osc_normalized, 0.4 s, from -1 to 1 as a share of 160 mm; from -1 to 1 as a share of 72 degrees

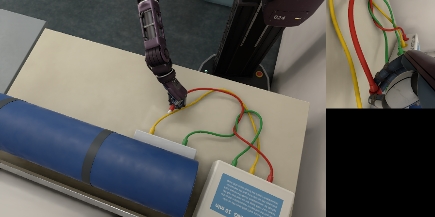R 425 -376 96, 45 -18 -87, 36 93 -1, 10, tips 12 27 105, 20 49 105, 5 50 105, -8 36 46, -18 35 42. Base. Camera 699 -355 898, -30 -7 -95, -9 99 -5

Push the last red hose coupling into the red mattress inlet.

[0.316, 0.012, -0.060, -0.002, 0.003, 0.229, 1.00, 0.000, 0.000, 0.000, 0.000, 0.000, 0.000, 0.000, 0.000, 0.000, 0.000, 0.000, 0.000, 0.000, 0.000, 0.000, 0.000, 0.000, 0.000]
